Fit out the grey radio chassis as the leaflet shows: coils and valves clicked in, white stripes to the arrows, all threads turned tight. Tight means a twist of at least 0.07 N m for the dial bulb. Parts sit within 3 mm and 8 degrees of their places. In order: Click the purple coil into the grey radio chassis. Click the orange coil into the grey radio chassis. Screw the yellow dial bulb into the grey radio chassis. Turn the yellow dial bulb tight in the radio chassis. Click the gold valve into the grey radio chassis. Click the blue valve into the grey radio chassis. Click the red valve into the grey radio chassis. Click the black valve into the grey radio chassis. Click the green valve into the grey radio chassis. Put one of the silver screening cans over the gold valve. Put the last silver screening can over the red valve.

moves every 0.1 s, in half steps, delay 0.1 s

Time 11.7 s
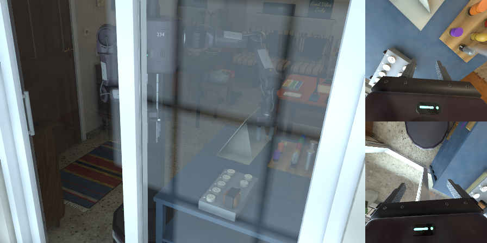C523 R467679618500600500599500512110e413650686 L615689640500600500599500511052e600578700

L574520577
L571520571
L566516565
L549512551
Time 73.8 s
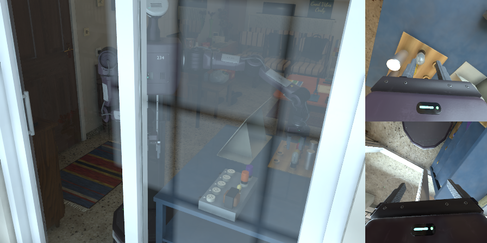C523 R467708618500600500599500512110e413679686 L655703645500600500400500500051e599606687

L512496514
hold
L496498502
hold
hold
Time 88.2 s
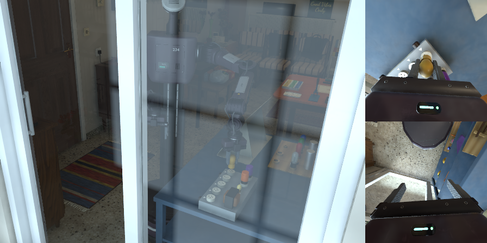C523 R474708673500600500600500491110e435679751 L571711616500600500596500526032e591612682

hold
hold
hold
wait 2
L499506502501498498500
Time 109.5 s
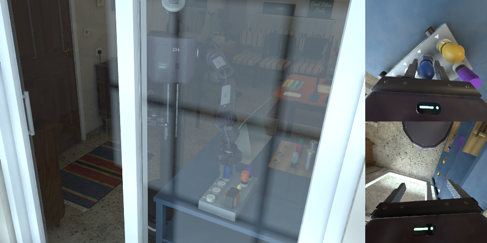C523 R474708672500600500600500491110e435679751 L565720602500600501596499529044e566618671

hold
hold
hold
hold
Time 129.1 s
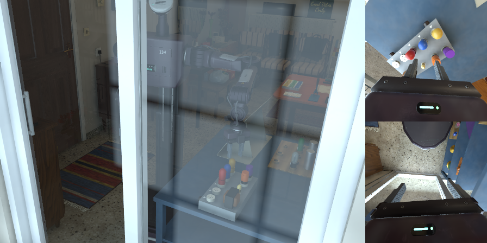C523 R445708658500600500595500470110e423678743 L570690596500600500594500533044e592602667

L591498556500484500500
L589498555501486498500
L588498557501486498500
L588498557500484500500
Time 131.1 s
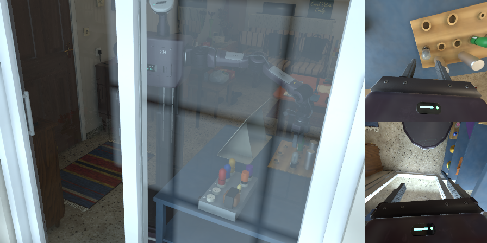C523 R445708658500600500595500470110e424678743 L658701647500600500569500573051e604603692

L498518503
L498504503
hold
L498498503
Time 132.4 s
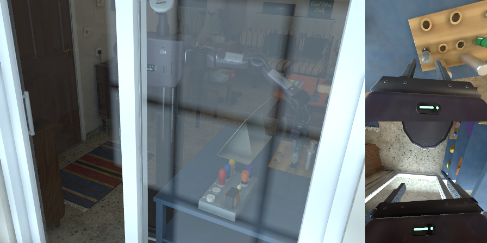C523 R445708658500600500595500470110e424678743 L658706647500600500568500573051e604604690

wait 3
L498500503498506499500
L498502503498514499500
L499504504500520500500
L499504502500522500500
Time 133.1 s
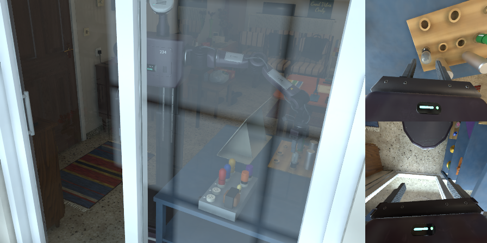C523 R445708658500600500595500470110e424678743 L658707647500600500573500568051e604604691

L499506502500522500500
L498506503500522500500
L498506503500520500500
L498510503500518500500
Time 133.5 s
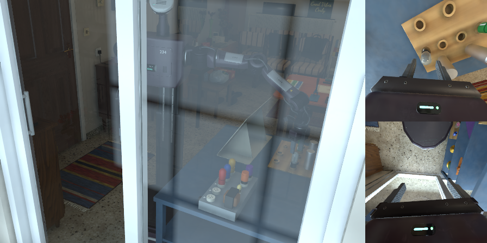C523 R445708658500600500595500470110e424678743 L659708647500600500583500556051e604605690

L499530502500512500500
L499550502
L499556502
L498552503498500499500
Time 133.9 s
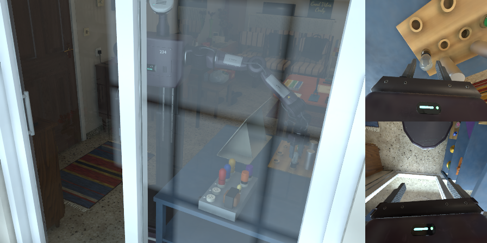C523 R445708659500600500595500470110e424678743 L659715647500600500587500548051e602607686

L498540503
L498526503
L498512503
hold
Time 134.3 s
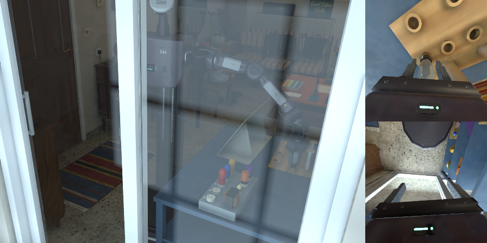C523 R445708658500600500595500470110e424678743 L659726647500600500588500548051e600612682

hold
L498496503500500500460
L498496503500500500460
L498496503500500500460
L498496503500500500460
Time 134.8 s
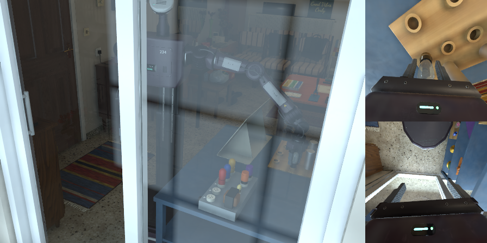C523 R445708658500600500595500470110e424678743 L659726647500600500587500548041e600612682

L499496502500500500466
hold
hold
L498496503
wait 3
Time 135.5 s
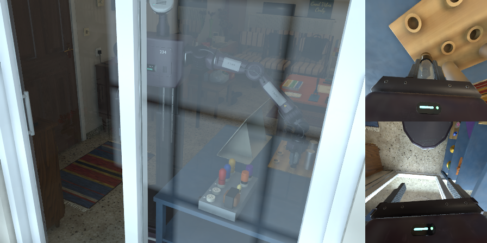C523 R445708658500600500595500470110e424678743 L659726647500600500587500548032e600612682

hold
L497474500
L496452499
L485438496
L472436488
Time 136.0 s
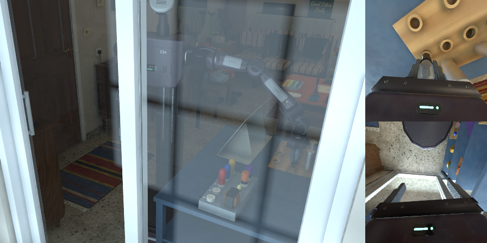C523 R445708658500600500595500470110e424678743 L658719646500600500587500548032e601609684

L450444473500502500500
L431458461
L422470451500504500500
L415474446502506501500
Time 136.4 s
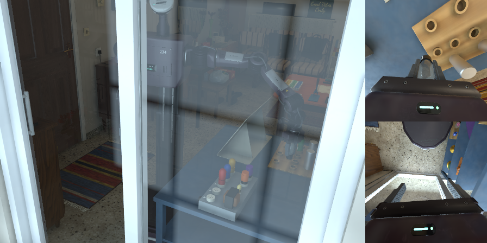C523 R445708659500600500595500470110e424678743 L647709639501600499588500547032e604604691

L412476443502506501500
L412476443499506502500
L413476446499504502500
L414476447500504500500
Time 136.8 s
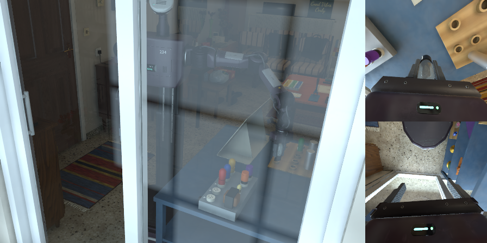C523 R445708658500600500595500470110e424678743 L630704628500600500590500544032e604603691

L412474443500506500500
L412474443500506500500
L414476445500506500500
L414476445499506502500
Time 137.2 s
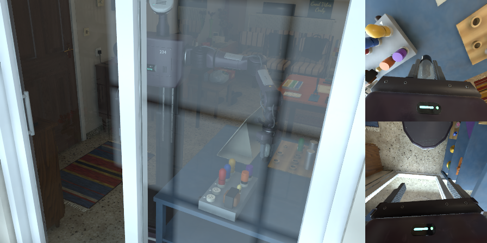C523 R445708658500600500595500470110e424678743 L611699616500600500592500540032e602604685

L414476445499504502500
L413476446500504500500
L414474447500506500500e469502440
L414474445500506500500
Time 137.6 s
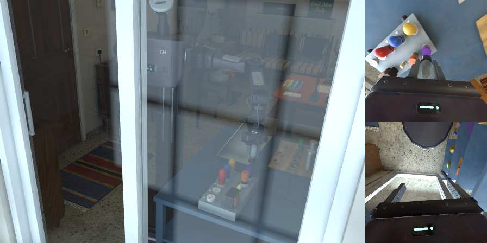C523 R445708658500600500595500470110e424678743 L589694602500600500593500536032e597606674

L414474445500506500500
L413478446500506500500e448484436
L414478445e441472436
L417482447498504499500e436470436
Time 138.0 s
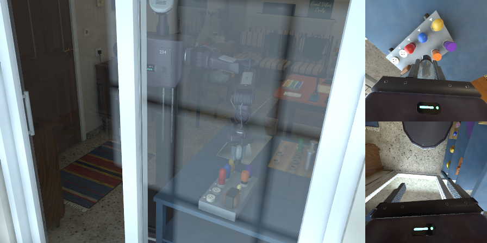C523 R445707658500600500595500470110e424678743 L570689589500600500595500532032e588605661

L428496456e437476445
L440508463500504500500e439486452
L455522472e449502462
L463534479
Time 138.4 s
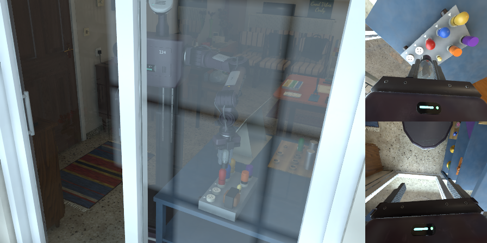C523 R445708658500600500595500470110e423678743 L555690579500600500596500529032e574600649

L473546486
L479552491
L488556496
L493554499
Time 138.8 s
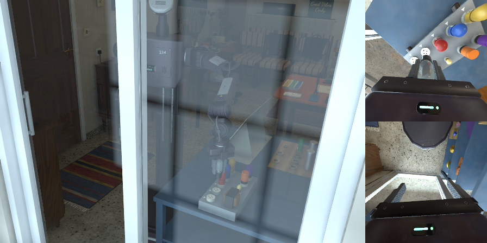C523 R445707658500600500595500470110e423679743 L550701575500600500596500529032e566604644

L498546503
L499536504
L499520504
hold
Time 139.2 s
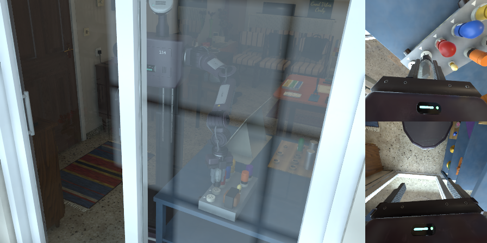C523 R445708658500600500595500470110e423679743 L550711575500600500596500529032e563610643

hold
hold
hold
hold
L499498504
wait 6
L501506506
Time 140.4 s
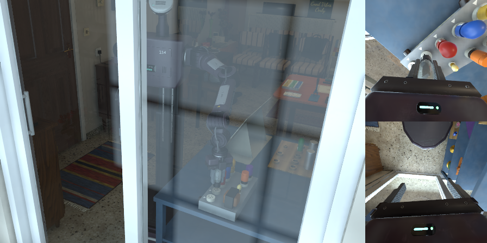C523 R445708658500600500595500470110e423679743 L550711575500600500596500529032e562611643

L501516506
L499518504
L499518504498502499500
L499520504
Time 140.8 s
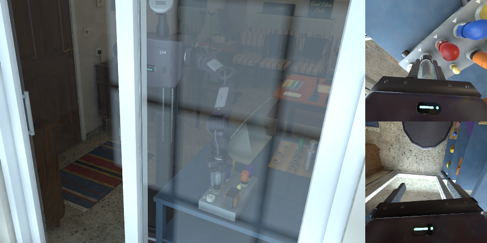C523 R445708658500600500595500470110e423679743 L550715576500600500596500529032e562612642

L499522504
L499526504
L499536504
L500536503
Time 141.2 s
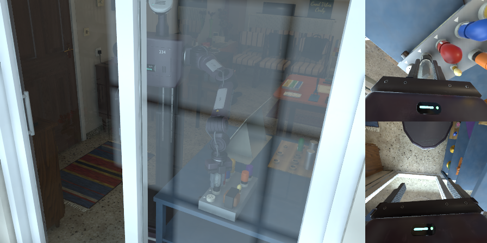C523 R445707659500600500595500470110e423678743 L550717576500600499596500529032e560614642

L501534506
L501522506502500501500
L501512506
L501508506
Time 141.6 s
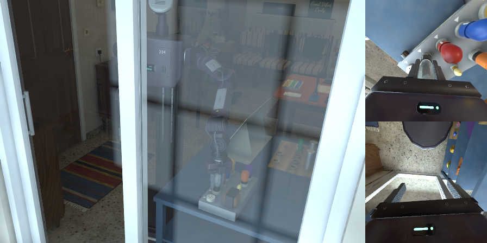C523 R445708659500600500595500470110e424679742 L550717575500600499596500529032e559615642

hold
hold
hold
L499504504
L499498504
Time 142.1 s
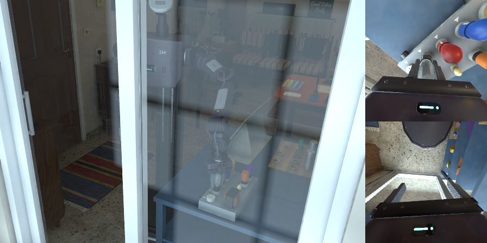C523 R445707659500600500595500470110e424679743 L550717575500600499596500529032e561614642

L499496504
L499494504
L499492504
hold
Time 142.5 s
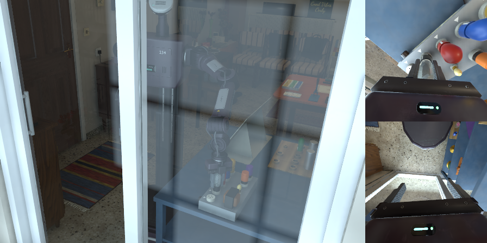C523 R445708658500600500595500470110e424679743 L550717575500600499596500529032e562614643

hold
L499502504
L499510504500500500512
hold
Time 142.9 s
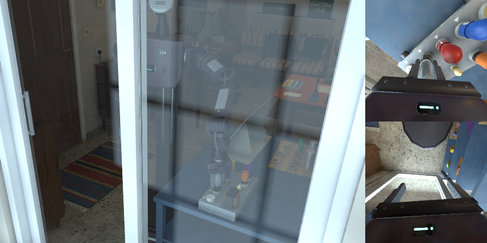C523 R445707658500600500595500470110e423679743 L550717575500600499596500529032e562614643

L499512504
hold
hold
L498496503500500500500
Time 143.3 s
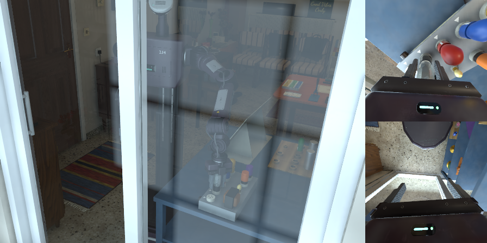C523 R445708658500600500595500470110e424679743 L550719576500600499596500529044e560615642

hold
hold
hold
hold
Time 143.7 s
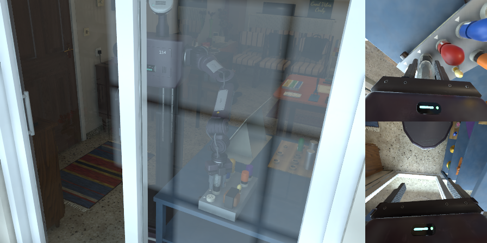C523 R445707659500600500595500470110e423679743 L550718576500600500596500529044e561615642

hold
L499498504
L499494504
L499480504
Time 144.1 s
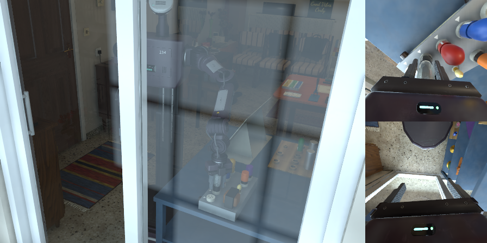C523 R445708658500600500595500470110e423679743 L550718576500600500596500529044e560615642

L499462504
L499444504
L499436504
L499432504e508464499
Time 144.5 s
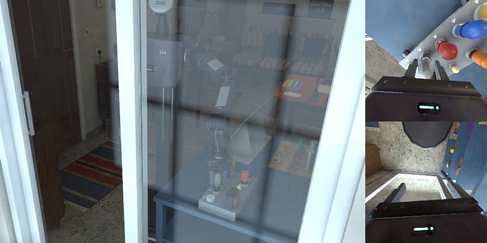C523 R445708658500600500595500470110e423679743 L550711576500600499596500529044e564611643

L499434504500500500507
L499448504
L498466503
L499482502
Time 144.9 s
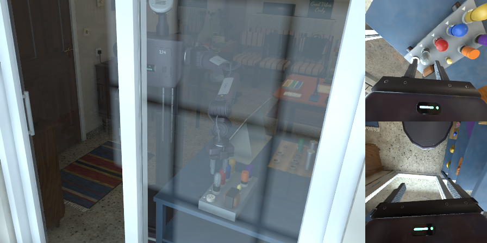C523 R445708658500600500595500470110e423678743 L550698576500600499596500529044e567604645

hold
hold
hold
hold
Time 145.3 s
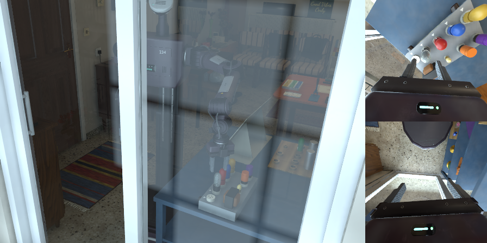C523 R445708658500600500595500470110e423678743 L550696576500600499596500529051e567603645

hold
B496501502
B484504508
B469507515
B457510522
